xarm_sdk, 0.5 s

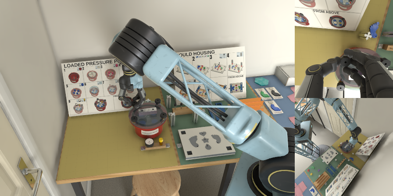R 751 -235 142, 0 0 -100, -76 -65 0, 23, tips 0 -19 175, 30 8 174, 0 27 180, -30 9 173. Camera 137 536 974, 43 -64 -64, -85 -53 -4
arm.set_servo_cartesian([750.7, -235.3, 142.1, 179.8, 0.2, -49.7])
arm.set_gripper_position(131)
arm.move_thumb(0.0, -19.4, 175.0)
arm.move_index(30.3, 8.4, 173.6)
arm.move_middle(0.0, 27.3, 179.6)
arm.move_ring(-30.3, 8.8, 173.4)

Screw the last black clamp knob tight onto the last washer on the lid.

arm.set_servo_cartesian([751.1, -238.2, 142.9, 179.6, 0.1, -101.1])
arm.set_gripper_position(49)
arm.move_thumb(0.0, -0.2, 166.6)
arm.move_index(30.3, 8.0, 173.4)
arm.move_middle(0.0, 3.2, 171.6)
arm.move_ring(-30.3, 8.8, 173.3)
